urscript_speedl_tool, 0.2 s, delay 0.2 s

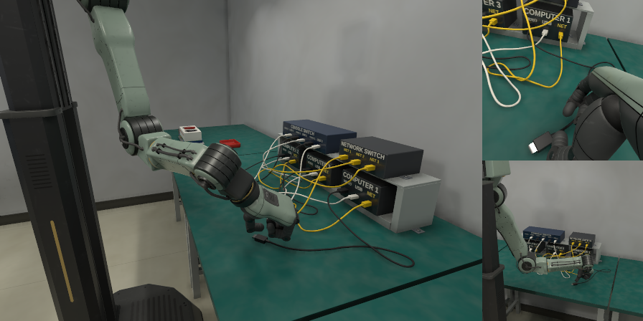R 64 371 592, -5 92 38, 100 3 6, 14, tips 22 33 129, 23 80 130, 8 52 89, -13 49 80. Base. Camera 1211, -1 30 95, 100 2 0

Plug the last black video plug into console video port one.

speedl(in_tool([-0.014, 0.004, 0.000, 0.42, 0.01, -0.95]), a=5)
rq_move(223)
set_thumb([0.000, 0.000, 0.000])
set_index([0.000, 0.000, 0.000])
set_middle([0.000, 0.000, 0.000])
set_ring([0.000, 0.000, 0.000])
set_base([0.000, 0.000, 0.00])
